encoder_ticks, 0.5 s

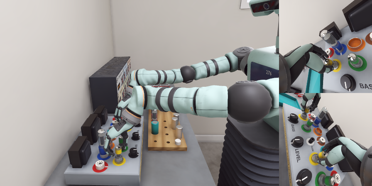R joints 82 15 -40 45 76 -73 22, 686 8 106, -2 3 -100, 82 57 0, 30, tips 13 18 105, 18 61 105, 3 61 105. L joints 92 46 -84 67 84 -81 104, 688 218 107, 0 -3 -100, -87 -50 2, 30, tips 13 -18 105, 18 -60 105, 3 -61 105. Torso joints 223. Base. Camera 579 711 494, 5 -94 -35, -100 -4 -3
2978,2224,1589,2562,2913,1221,2300,30,13,18,105,18,61,105,3,61,105,3095,2568,1087,2816,3001,1128,3230,30,13,-18,105,18,-60,105,3,-61,105,223,0,0,2048

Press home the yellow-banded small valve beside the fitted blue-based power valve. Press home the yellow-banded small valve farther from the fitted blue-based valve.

2994,2238,1587,2605,2910,1177,2345,30,13,17,105,18,60,105,3,61,105,3122,2575,1093,2827,3026,1083,3234,31,13,-17,105,17,-60,105,3,-61,105,223,0,0,2048
